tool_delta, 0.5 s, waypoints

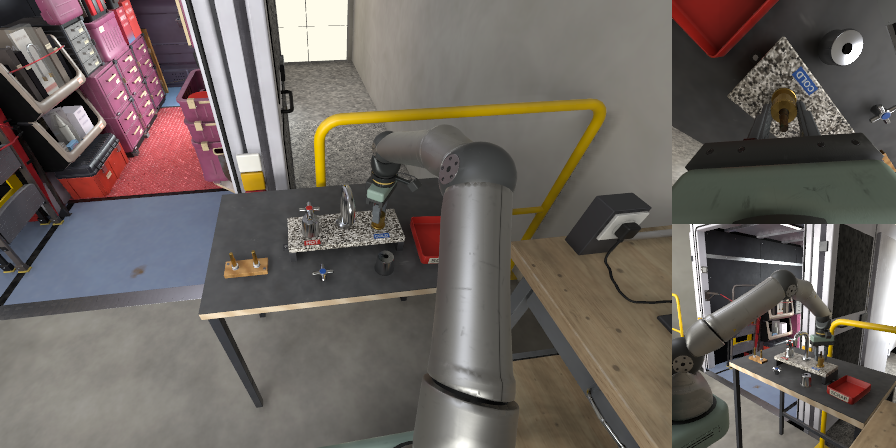R 127 631 691, 0 100 0, -48 0 -87, 35. Base. Head -8 44. Camera 736, 0 70 72, 100 0 0

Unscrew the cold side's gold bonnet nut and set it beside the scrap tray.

R500500498500500367465 B500500500
